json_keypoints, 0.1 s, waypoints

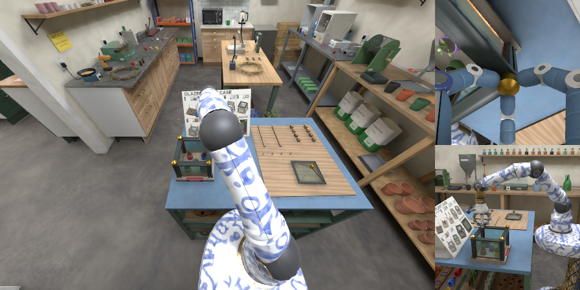R 557 189 1044, -1 1 -100, 36 -93 -1, 22, tips 0 -18 133, 18 10 133, -15 9 133. Base. Head 0 49. Camera 18 151 1604, 66 0 -75, 0 -100 0
{"arm": {"points": [557.9, 187.4, 1163.8, 549.4, 208.5, 1044.2, 564.6, 169.4, 1043.5], "thumb": [0.0, -18.4, 133.4], "index": [18.2, 9.6, 133.5], "middle": [-15.5, 9.2, 133.4]}, "base": [0.0, 0.0, 0.000], "head": [0.000, 0.849]}

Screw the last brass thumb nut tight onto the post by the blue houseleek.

{"arm": {"points": [557.9, 187.6, 1163.0, 553.0, 201.5, 1043.2, 561.3, 176.9, 1042.8], "thumb": [0.0, -13.4, 129.4], "index": [7.2, 4.6, 127.5], "middle": [-8.4, 5.2, 127.4]}, "head": [-0.002, 0.849]}
